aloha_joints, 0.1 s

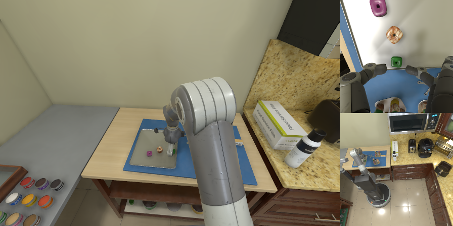R joints -23 28 -12 109 -6 52 7, 560 120 53, 0 0 -100, 97 -24 0, 44, tips 0 -35 158, 30 123 159, 0 33 160, -30 124 157. Torso joints 733. Base. Head -2 39. Camera 25 154 754, 78 -3 -62, -4 -100 0
[-0.400, 0.484, -0.202, 1.894, -0.104, 0.907, 0.125, 0.29, 0.000, -0.035, 0.158, 0.030, 0.123, 0.159, 0.000, 0.033, 0.160, -0.030, 0.124, 0.157, 0.733, 0.000, 0.000, 0.000, -0.036, 0.675]

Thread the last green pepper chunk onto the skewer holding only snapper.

[-0.394, 0.505, -0.197, 1.899, -0.089, 0.876, 0.128, 0.29, 0.000, -0.035, 0.158, 0.030, 0.125, 0.157, 0.000, 0.033, 0.160, -0.030, 0.123, 0.158, 0.733, 0.000, 0.000, 0.000, -0.036, 0.675]
